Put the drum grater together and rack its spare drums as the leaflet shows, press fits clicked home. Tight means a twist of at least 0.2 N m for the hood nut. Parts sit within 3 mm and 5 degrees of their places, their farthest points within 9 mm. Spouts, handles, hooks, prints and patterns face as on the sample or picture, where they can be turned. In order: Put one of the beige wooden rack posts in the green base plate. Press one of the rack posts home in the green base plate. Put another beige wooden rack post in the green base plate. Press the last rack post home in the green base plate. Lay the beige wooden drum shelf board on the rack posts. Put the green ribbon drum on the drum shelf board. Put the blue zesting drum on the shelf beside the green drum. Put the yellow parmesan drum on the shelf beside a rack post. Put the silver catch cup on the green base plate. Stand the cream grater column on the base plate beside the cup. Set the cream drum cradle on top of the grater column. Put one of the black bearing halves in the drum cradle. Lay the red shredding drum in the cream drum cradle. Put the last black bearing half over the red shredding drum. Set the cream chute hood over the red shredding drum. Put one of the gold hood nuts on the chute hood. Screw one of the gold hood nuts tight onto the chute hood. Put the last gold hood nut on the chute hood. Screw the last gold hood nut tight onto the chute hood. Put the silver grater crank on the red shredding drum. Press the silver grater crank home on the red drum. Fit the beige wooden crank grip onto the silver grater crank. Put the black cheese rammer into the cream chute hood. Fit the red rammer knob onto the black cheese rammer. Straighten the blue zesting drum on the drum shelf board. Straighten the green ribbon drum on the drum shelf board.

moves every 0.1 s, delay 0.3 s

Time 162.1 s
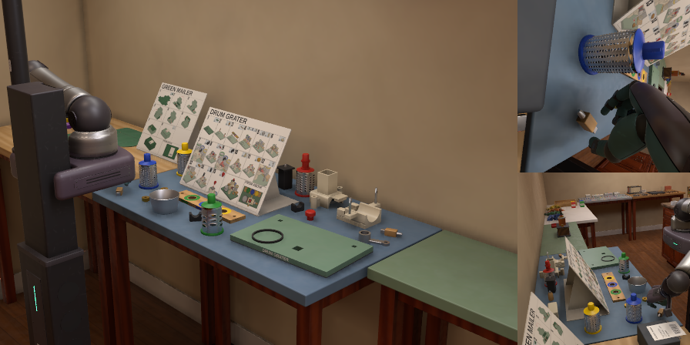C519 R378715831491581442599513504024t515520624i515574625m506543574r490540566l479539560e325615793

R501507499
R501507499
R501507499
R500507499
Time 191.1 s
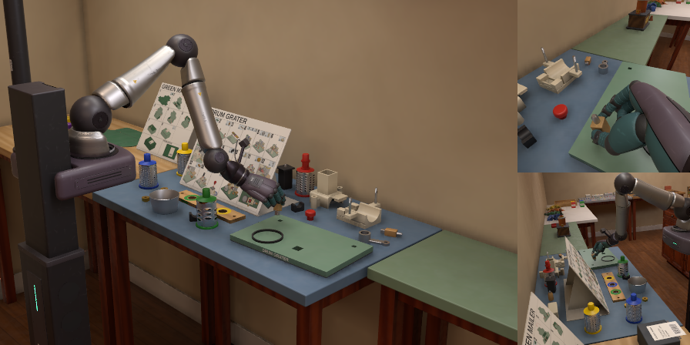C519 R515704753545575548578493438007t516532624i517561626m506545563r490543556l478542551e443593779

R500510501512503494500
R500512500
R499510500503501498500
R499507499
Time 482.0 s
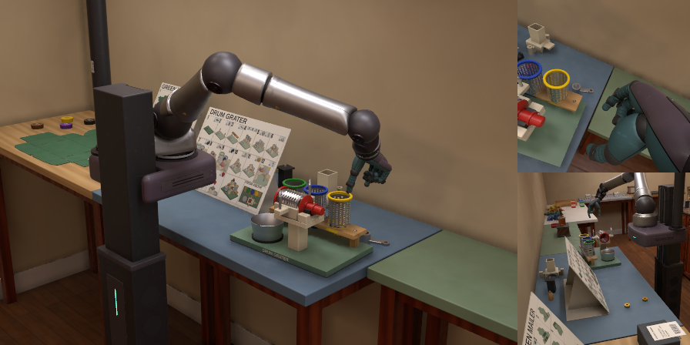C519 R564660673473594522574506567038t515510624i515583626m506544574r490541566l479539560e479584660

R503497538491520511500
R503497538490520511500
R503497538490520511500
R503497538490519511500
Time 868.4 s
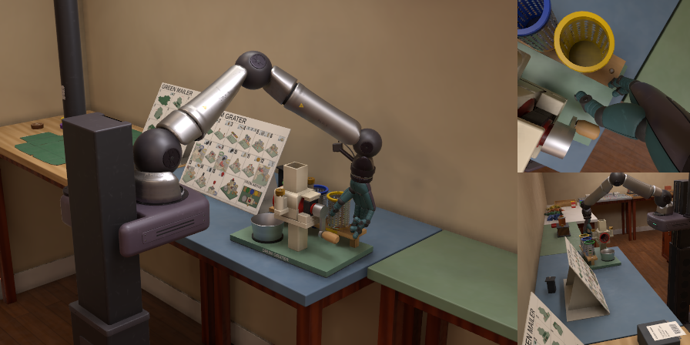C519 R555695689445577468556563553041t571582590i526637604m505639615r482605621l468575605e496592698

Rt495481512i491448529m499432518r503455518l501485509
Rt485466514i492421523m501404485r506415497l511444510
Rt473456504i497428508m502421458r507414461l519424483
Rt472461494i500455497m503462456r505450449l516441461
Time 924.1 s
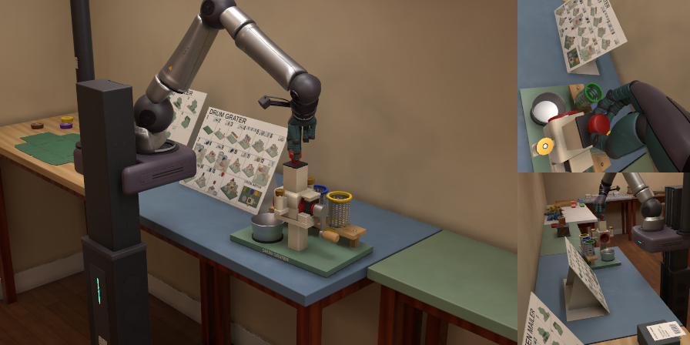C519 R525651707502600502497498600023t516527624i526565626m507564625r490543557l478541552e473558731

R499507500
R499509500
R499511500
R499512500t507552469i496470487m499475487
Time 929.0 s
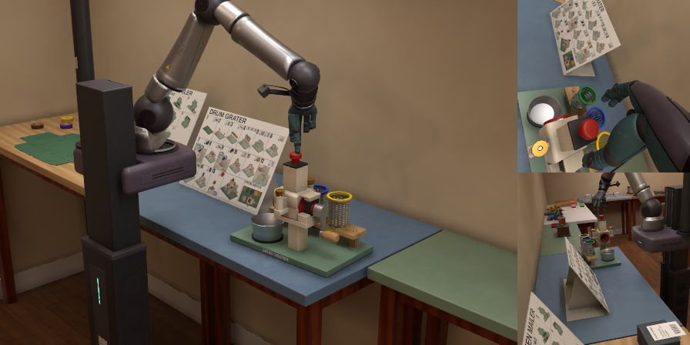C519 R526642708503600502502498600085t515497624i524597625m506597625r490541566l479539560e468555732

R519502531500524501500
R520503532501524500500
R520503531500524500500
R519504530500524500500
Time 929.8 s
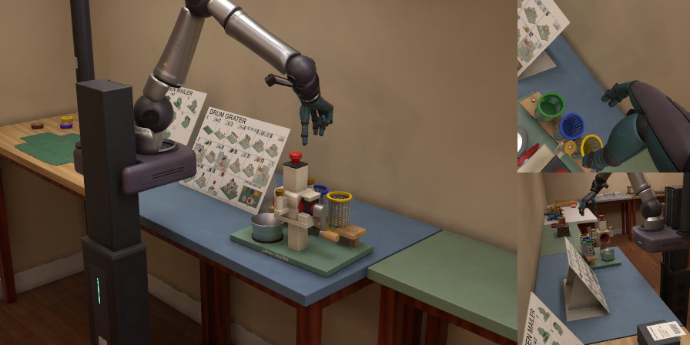C519 R539644727501600501550499587085t515497624i524597625m506597625r490541566l479539560e461551741

R502532503500524500500
R500535501500524500500
R499536500500524500500
R498536500500523500500
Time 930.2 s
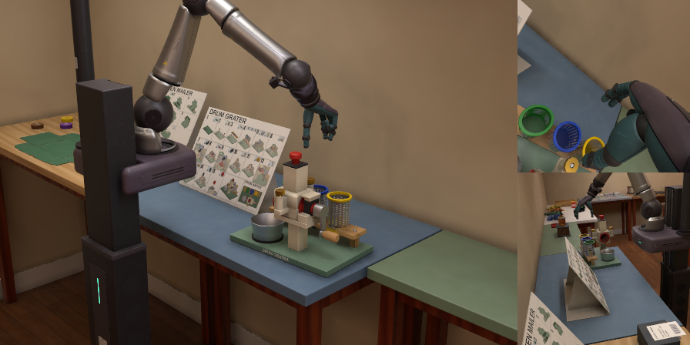C519 R542651732501600500572499570085t515497624i524597625m506597625r490541566l479539560e460551745

R499536499500523500500
R498535499500520501500
R498532499500517501500
R498526499499512500500
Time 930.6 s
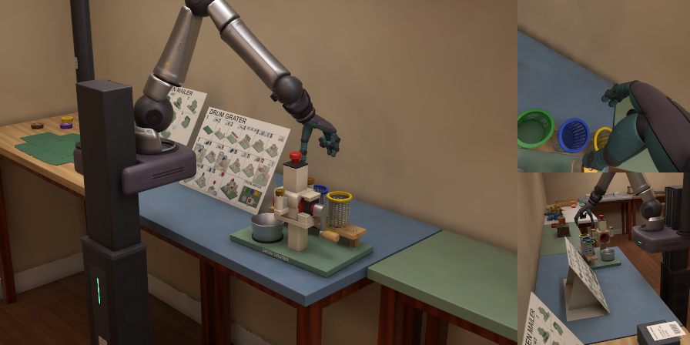C519 R542662732501600501588499548085t515497624i524597625m506597625r490541566l479539560e462552746

R499519500
R499512500
R499506500500501500500
hold
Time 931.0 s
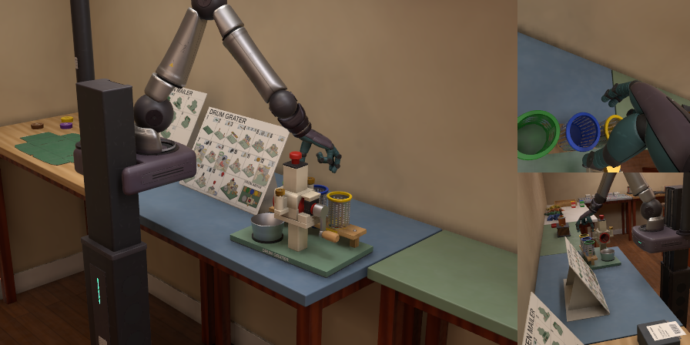C519 R542673732500600500595500531085t515497624i524597625m506597625r490541566l479539560e467554747

R499500499
hold
hold
R499500499
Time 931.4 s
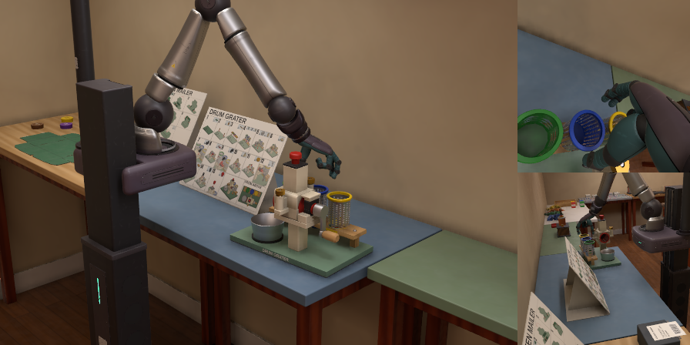C519 R542675732500600500596500529085t515497624i524597625m506597625r490541566l479539560e468555747

R499502500
R499505500
R499507500
R499507500
R498507500
R498507500
R498507500
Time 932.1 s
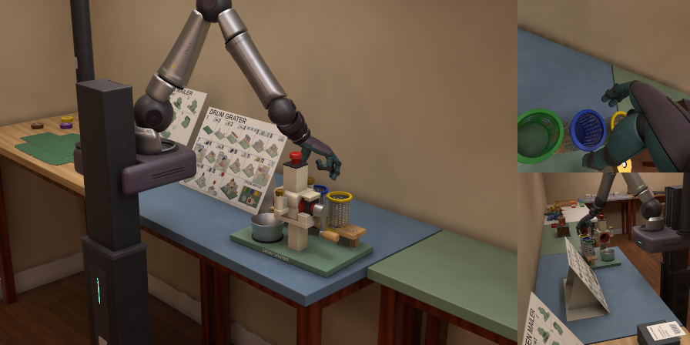C519 R542677732500600500596500530085t515497624i524597625m506597625r490541566l479539560e470556746

R499507500
R499507500
R499507500
R499507500
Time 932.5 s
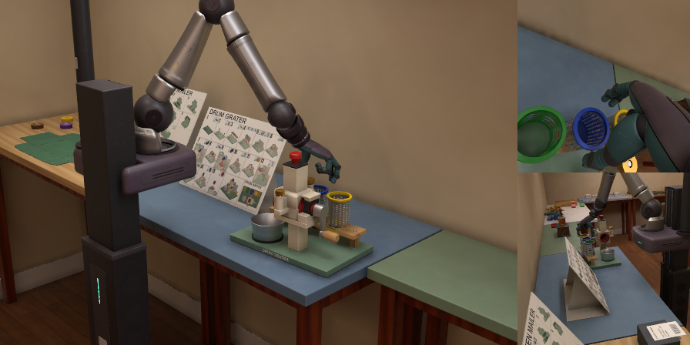C519 R542679732500600500596500529085t515497624i524597625m506597625r490541566l479539560e471557746

R499507499
R499507499
R499507499
R499507500
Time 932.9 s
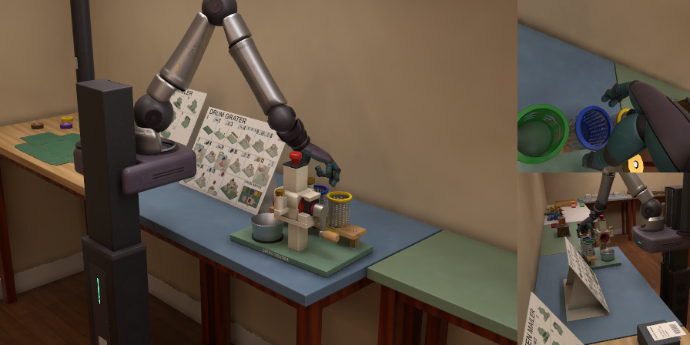C519 R542682732500600500596500529085t515497624i524597625m506597625r490541566l479539560e473558746

R499506500
hold
hold
hold
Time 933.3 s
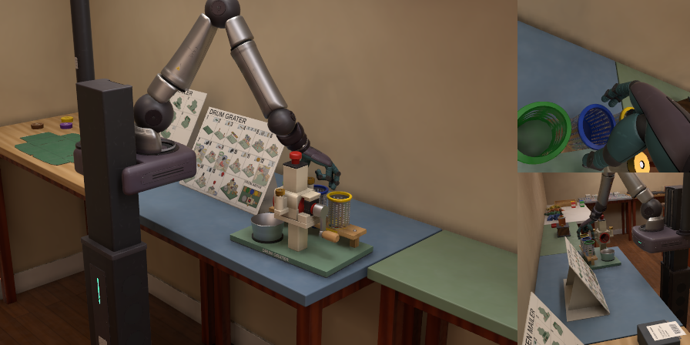C519 R542684732500600500596500530085t515497624i524597625m506597625r490541566l479539560e475560746

Rt500504500i500495500m500496500
Rt500506500i500493500m500495500
Rt500506500i500493500m500495500
Rt500506500i500493500m500495500
Rt500505500i500493500m500495500
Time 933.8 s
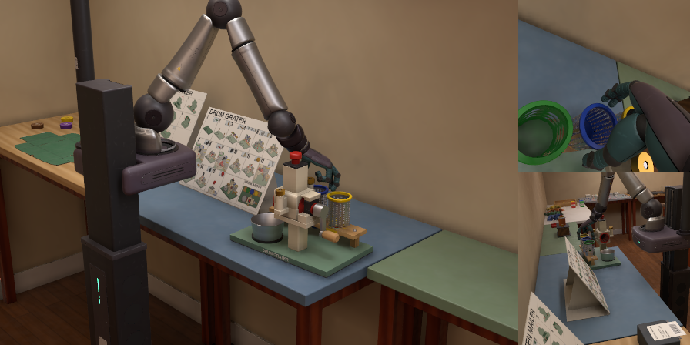C519 R542685732500600500596500530081t515499624i523594625m506595625r490541566l479539560e476560746

Rt500505500i500494500m500495500
Rt500501500i500499500m500495500
Rm500495500
Rt500503500i500498500m501500500
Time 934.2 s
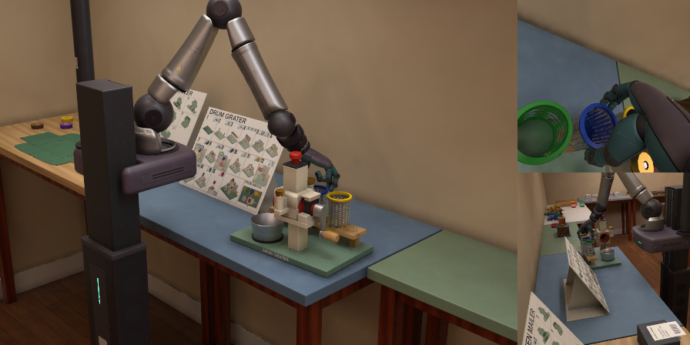C519 R542685732500600500596500530068t515505624i524587625m506589625r490541566l479539560e476560746

Rt500510500i500495500m500498500r500500499l500500499
Rt501516500i500492500m500496499r500500497l500500497
Rt501517499i499491500m500493499l501500497
Ri499490500m500492499r500500497
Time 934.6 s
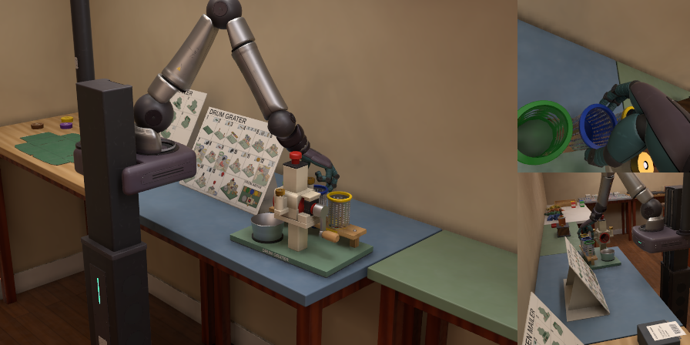C519 R542685732500600500596500530067t515505624i524586625m506587625r490541566l479539559e476560746

Rr500500497l501501497
hold
Rr500500497
Rr500500497l500500498
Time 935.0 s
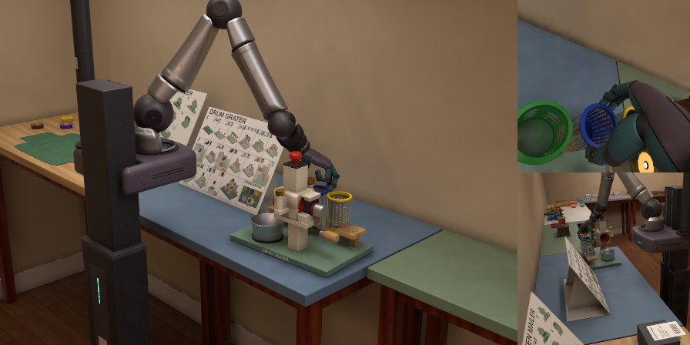C519 R542685732500600500596500530064t515507624i524586625m506586625r490540562l479539556e476560746

hold
Rr500501497l500500498
R499499499
R499498499
R500498498t501516500r499501499l500501499
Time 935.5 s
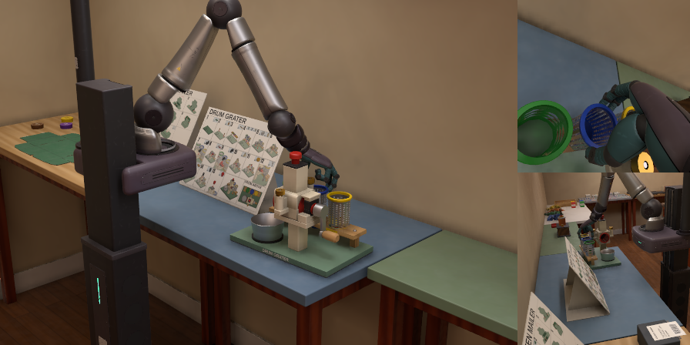C519 R542685732500600500596500530064t515506624i524585625m506586625r490541558l479540552e476560746

R500497498
hold
hold
hold
hold
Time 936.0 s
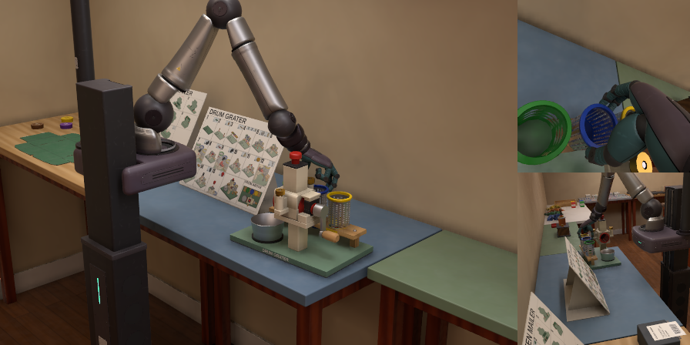C519 R542685732500600500596500530064t515506624i524585625m506586625r490542557l478541551e475560746

R499499499499499501500
R499499499498499501500
hold
R498500500
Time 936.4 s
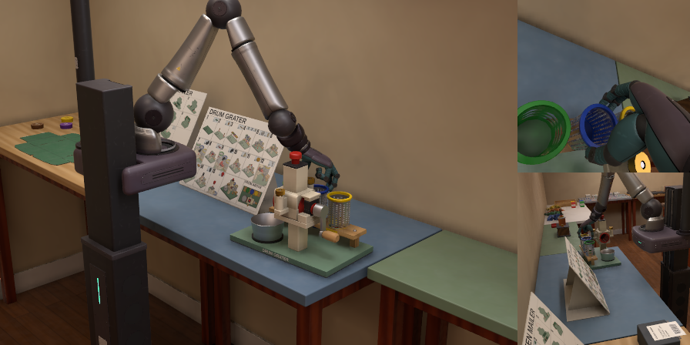C519 R542684732500600500595500530064t515506625i524585625m506586625r490542556l478541551e475560746

R498501500
R498502500
hold
R499501500
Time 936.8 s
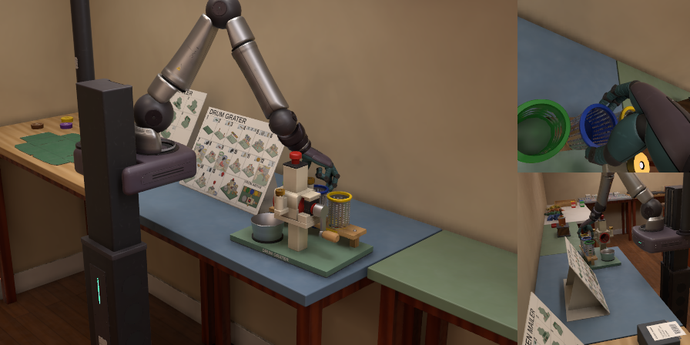C519 R542685732499600498595501530064t515506625i524585625m506586625r490542556l478541551e475560747

hold
hold
Rt501510500i499495500m500496500
Rt500502500i500499500m500499500
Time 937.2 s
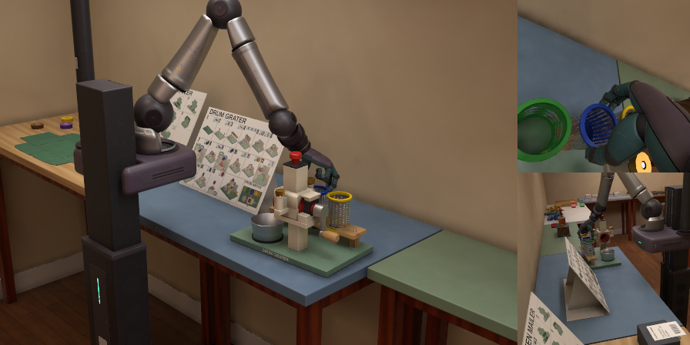C519 R542685732499600498595501530065t515506625i524585625m506586625r490542556l478541551e476560747

Rt500498500i500502500m500502500
Rt500496500i500504500m500504500
Rt500493500i500510500m500509500r500500501l500500501
Rt500491500i500510500m500509500r500500503l501498503
Rt500495500r500499503l500498505
Rr500499507l500499503
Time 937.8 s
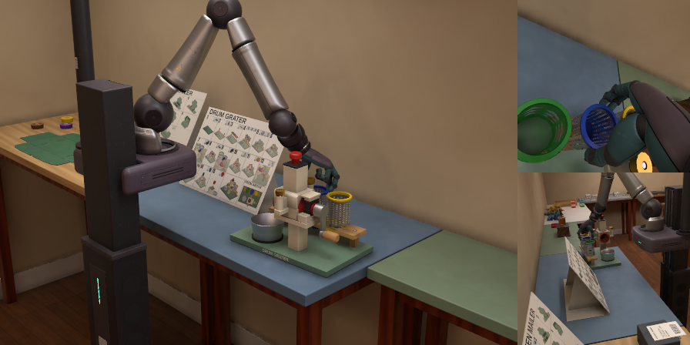C519 R542685732499600498595501530074t515502625i524590625m506591625r490542557l478541551e476560747

Rl500500502
Rl501500502
Rr500500502
Rr500500502l501500502
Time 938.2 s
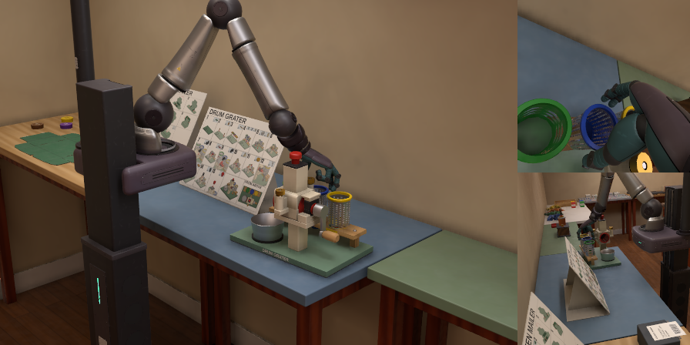C519 R542685732499600498595501530086t515496624i524597625m506597625r490541563l478539556e476560747

R499497499
R499494499l500500502
R498488500
R497480501
R493474505500498500500
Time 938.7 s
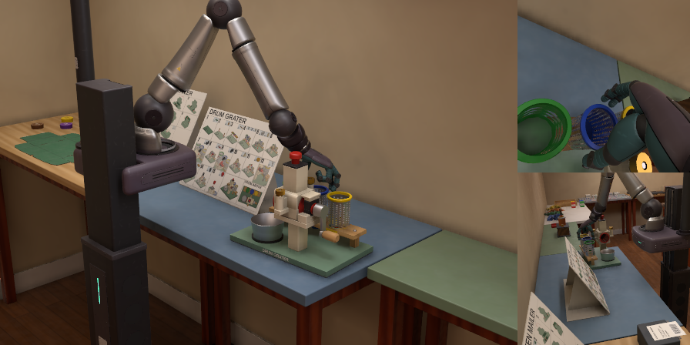C519 R542685732499600498595501530086t515496624i524597625m506597625r490541566l479539558e475560747

R485473512500494500500
R476476520501489500500
R467481528501485500500
R464488531502483500500
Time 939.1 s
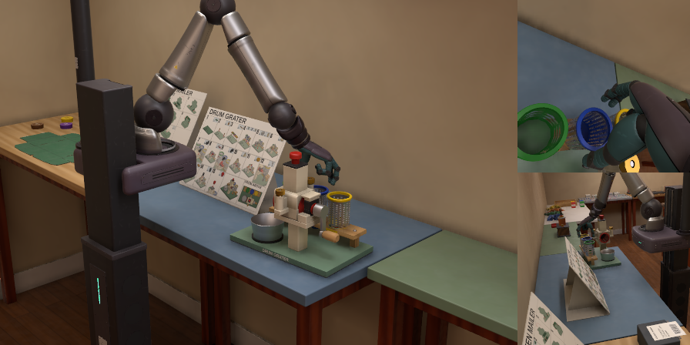C519 R540678733499600498595501532086t515496624i524597625m506597625r490541566l478539559e469555747

R467496528501485500500
R475503521501489500500
R485507512
R493507505501497500500
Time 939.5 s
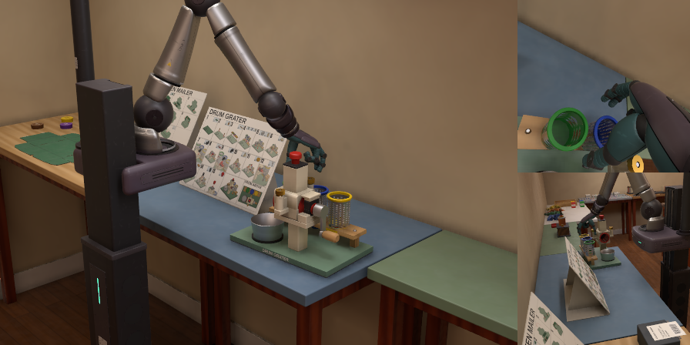C519 R530673743500600499588501548086t515496624i524597625m506597625r490541566l478539559e459550746

hold
R499502500
hold
hold
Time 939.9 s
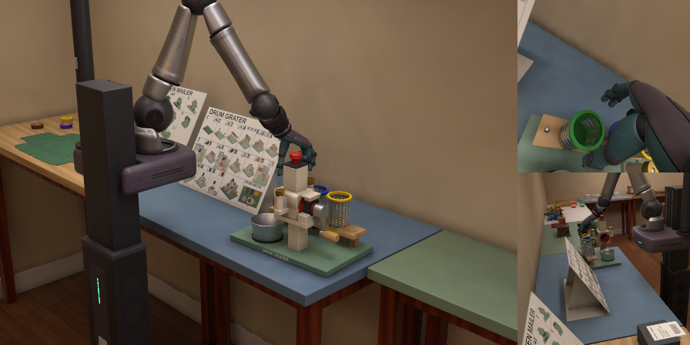C519 R526675746500600500585500553086t515496624i524597625m506597625r490541566l478539559e459550746

hold
R499501499
R499504499
R499506499
R499507499
R499507499
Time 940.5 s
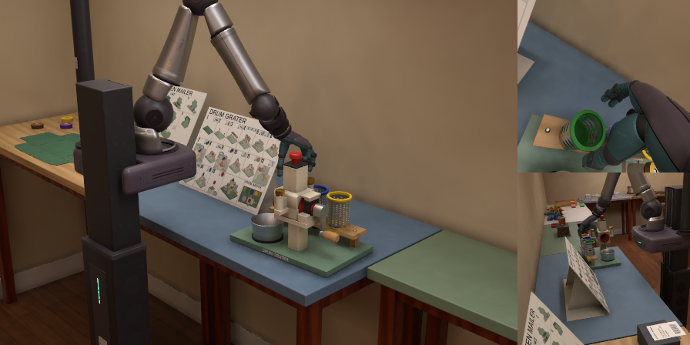C519 R526676746500600500585500553086t515496624i524597625m506597625r490541566l478539559e460551746

R499507499
R499507500500499500500
R499507500
R499507500
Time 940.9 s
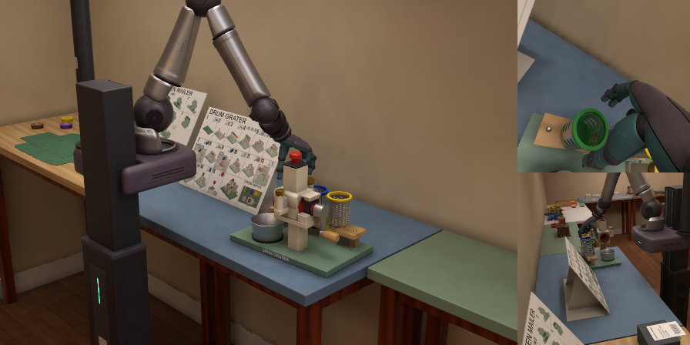C519 R526678746500600500585500553086t515496624i524597625m506597625r490541566l478539559e462552746

R499507499
R499507499
R499507499
R499507500
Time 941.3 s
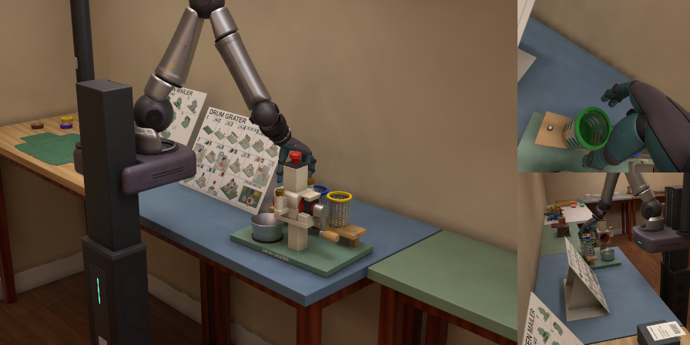C519 R526680746500600500584500554086t515496624i524597625m506597625r490541566l478539559e465553747

R499507500
R499507500
R499507500
hold
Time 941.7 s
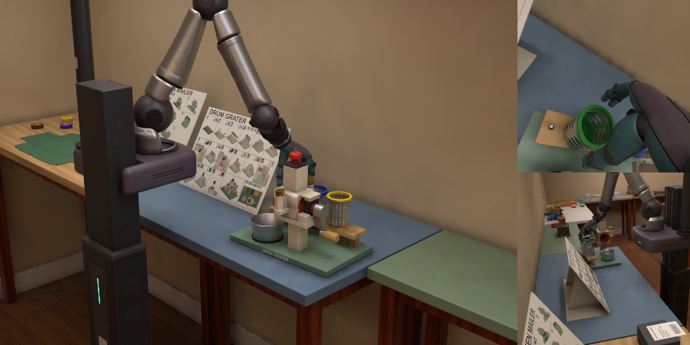C519 R526683746500600500584500554086t515496624i524597625m506597625r490541566l478539559e467554747

hold
hold
R499500499
hold
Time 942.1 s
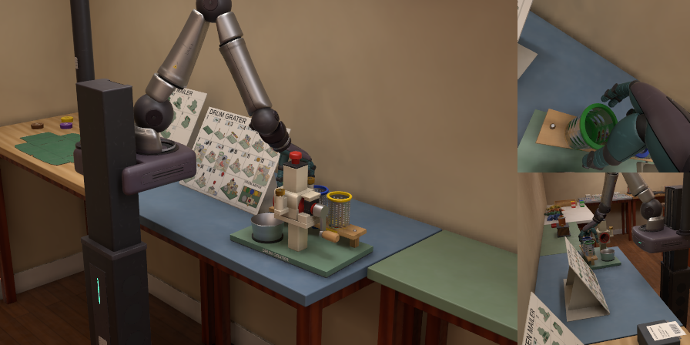C519 R526685746500600500584500554086t515496624i524597625m506597625r490541566l478539559e469555747

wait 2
Rt500504500i500495500m500495500
hold
Rt500504500i500495500m500495500
Rt500504500i500494500m500495500
Rt500504500i500494500m500495500
Rt500504500i500494500m500495500
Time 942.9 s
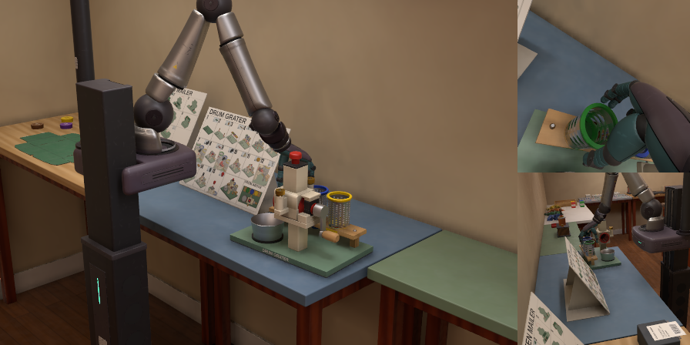C519 R526685746500600500584500554078t515500625i524593625m506592625r490541566l478539559e469555747

Rt500504500i500494500m500495500
Rt500504500i500494500m500495500
Rt500499500i499500500m500495500
Rt500505500i499498500m500499500r500500499
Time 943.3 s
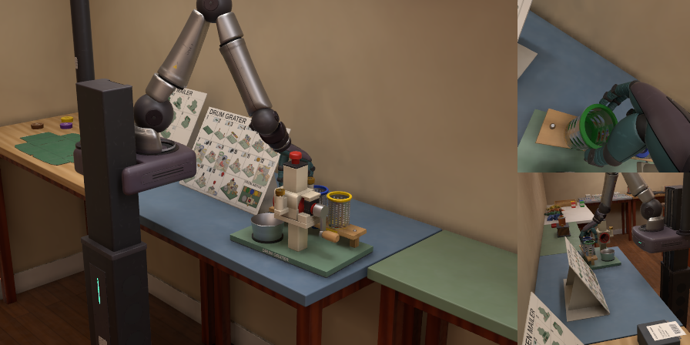C519 R526685746500600500584500554067t515504625i524586625m506587625r490541566l478539559e469555747

Rt500511500i499496500m500497499r500500497l501501498
Rt501517500i500493500m500495499
Rt501515500i500492500m500494499r500500497l501501497
Rt501515499i499491500m500492499r500500497
Rl500500498
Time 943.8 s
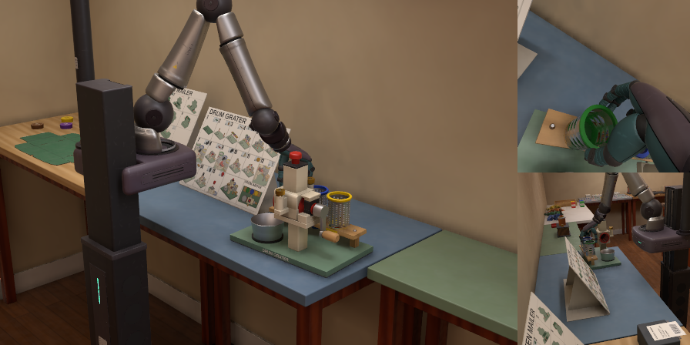C519 R526685746500600500584500554065t515505624i524585625m506585625r490541564l479540558e469555747

Rr500500497l500500498
Rl500500498
hold
Rr500501497l500501498
R500498499
hold
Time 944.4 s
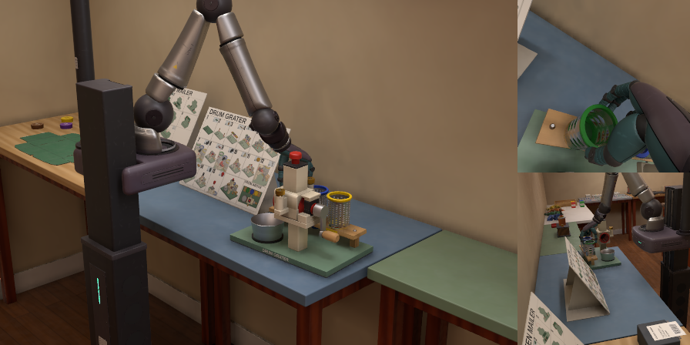C519 R526685746500600500584500554064t515506624i524584625m506585625r490541560l478540554e469555747

R501497499t500515499r500501498l500501498
R501498499
R501499499
hold
R500501499
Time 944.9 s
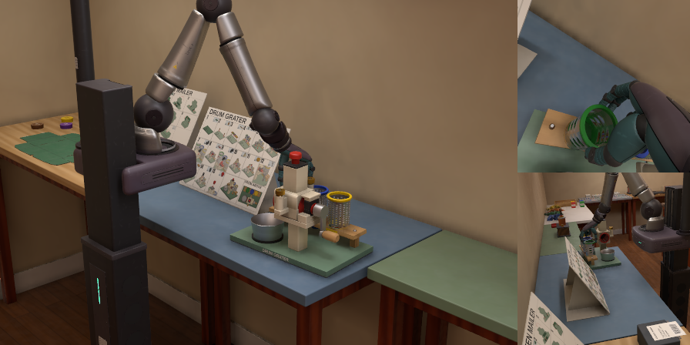C519 R527685746500600500584500554064t515506624i524584625m506584625r490542557l478542551e469555747

hold
R499501500
hold
hold
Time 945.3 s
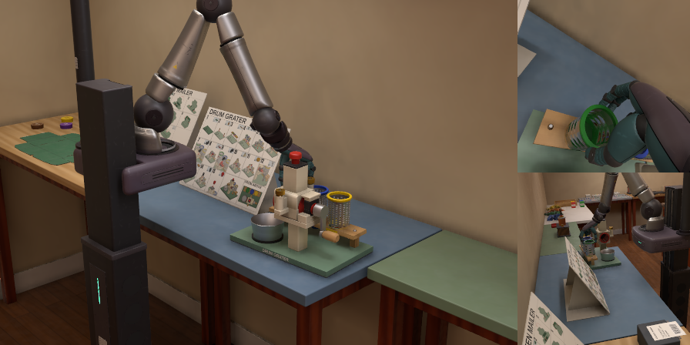C519 R527685746500600500584500554064t515506624i524584626m506584625r490542556l478542551e469556747

hold
R499499500
R499498500
hold
R499498501
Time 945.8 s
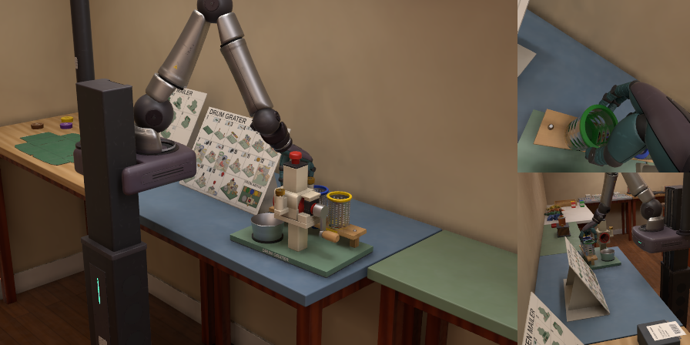C519 R527685746500600500584500554064t515506624i524584626m506584625r490542556l478542551e469556747

R499500501
R499501500
hold
hold
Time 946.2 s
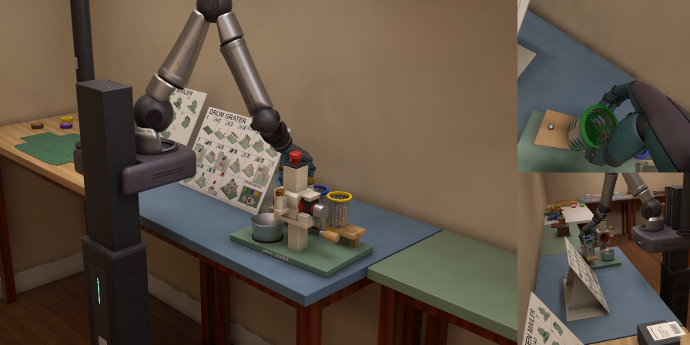C519 R527685746500600500584500554064t515506624i524584626m506584625r490542556l478542551e469555747

hold
hold
R499500500
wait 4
Rt500508500i500496500m500496500
Rt501500500i500500501m500499500
Rt500498500i500502500m500502500
Rt500496500i500504500m500504500
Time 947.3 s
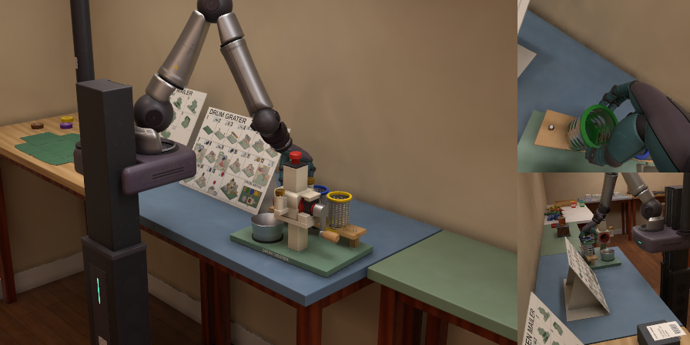C519 R527685746500600500584500554066t515504624i524585626m506585625r490542556l478542551e469556747

Rt500491500i500511499m500512500r500499502l500499501
Ri500511500m500512500r500497503l501497503
Rt500495500m501508500r500499506l500499504
Rr500499504l500499503
Rr500500503l501499506
Rr500500502
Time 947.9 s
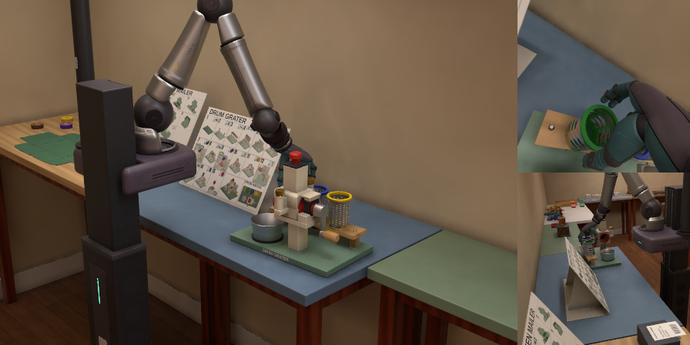C519 R527685746500600500584500554087t515496624i524597626m506598625r490540559l478540553e469556747

Rr500500502
Rr500500502
Rr500500502
R499497499r500500502
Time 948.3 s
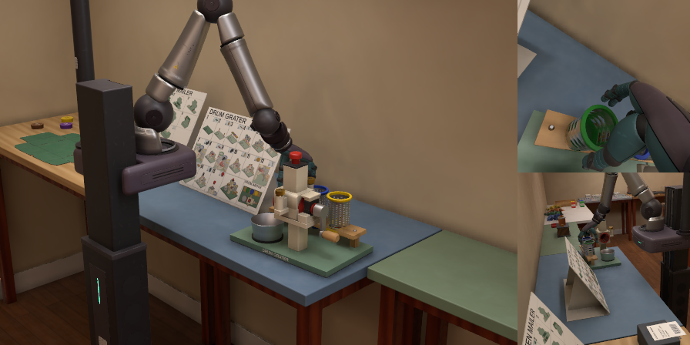C519 R527685746500600500584500554087t514495624i524598626m507598625r490540564l479539559e469556747

R499492499
R499485499
R499479499
R499474500
R499472500
R500473500
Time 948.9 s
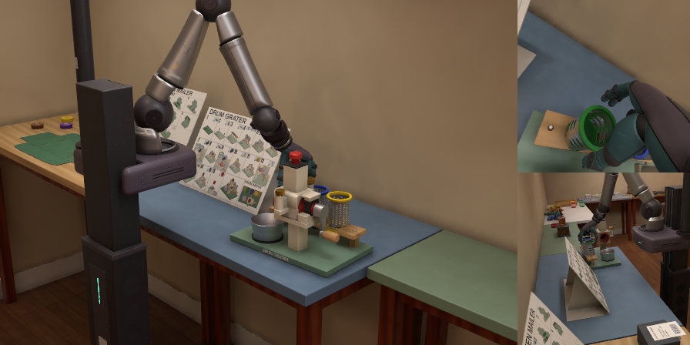C519 R527682746500600500584500554087t514495624i524597626m507598625r490540566l479539559e466554747

R500478499
R500484499
R499489499
hold
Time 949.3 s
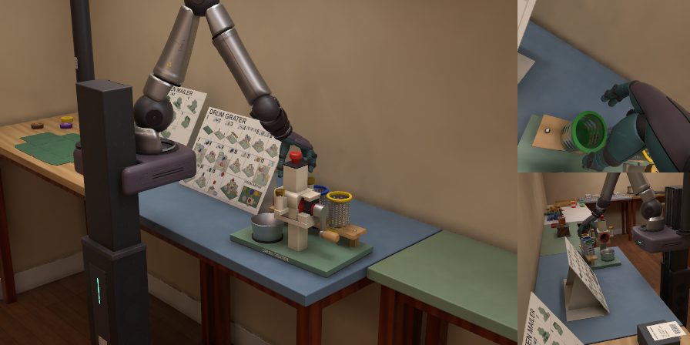C519 R527674746500600500584500554087t514495624i524597626m507598625r490540566l479539559e458550746

hold
hold
hold
R500495499
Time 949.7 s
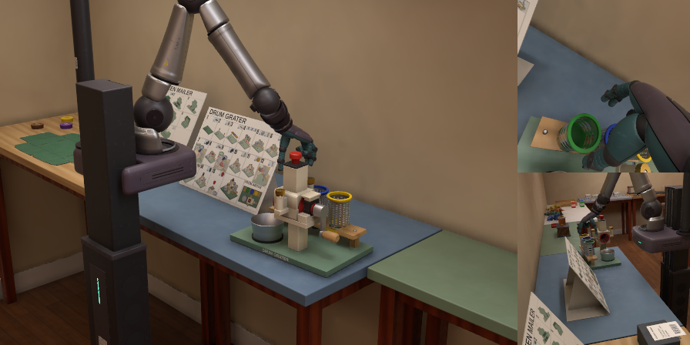C519 R527670746500600500584500554087t514495624i524597626m507598625r490540566l479539559e455549746

R500490499
R500479500
R499470499
R498460497
R496456494
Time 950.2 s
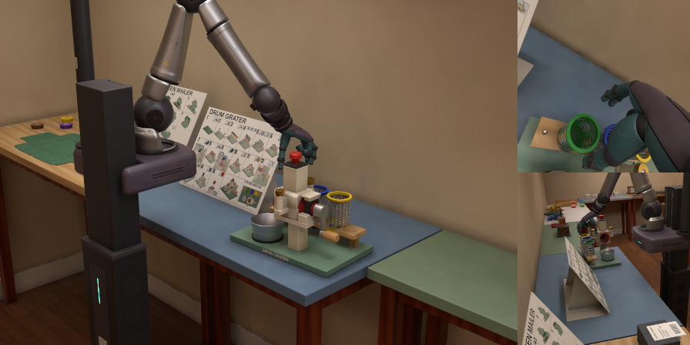C519 R527669746500600500584500554087t514495624i524597626m507598625r490540566l479539559e453548746

R492454488
R489455482
R485457476
R483459472
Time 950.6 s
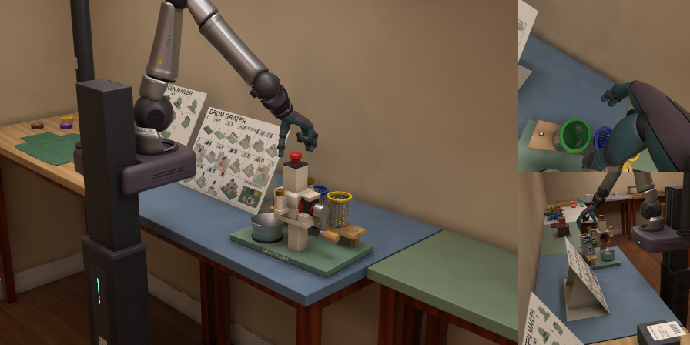C519 R527656745500600500584500554087t514495624i524597626m507598625r490540566l479539559e441545744

R482462471
R484466472
R487473478
R491481485
